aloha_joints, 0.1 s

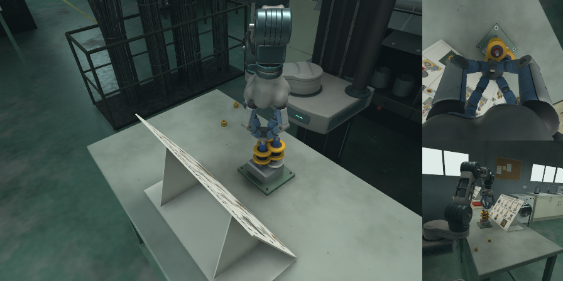R joints 41 -89 20 80 2 79 -44, 464 197 1039, 0 -1 -100, -1 100 -1, 32, tips 0 -26 155, 26 0 155, 0 25 155, -25 0 155. Torso joints 574. Base. Camera 894 598 1503, -41 -64 -65, -80 59 -6
[0.709, -1.549, 0.357, 1.400, 0.029, 1.387, -0.767, 0.20, 0.000, -0.026, 0.155, 0.026, 0.000, 0.155, 0.000, 0.025, 0.155, -0.025, 0.000, 0.155, 0.574, 0.000, 0.000, 0.000]

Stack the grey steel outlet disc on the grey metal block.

[0.709, -1.548, 0.358, 1.400, 0.014, 1.383, -0.753, 0.10, 0.000, -0.014, 0.149, 0.004, 0.000, 0.144, 0.000, 0.002, 0.144, -0.003, 0.000, 0.144, 0.574, 0.000, 0.000, 0.000]
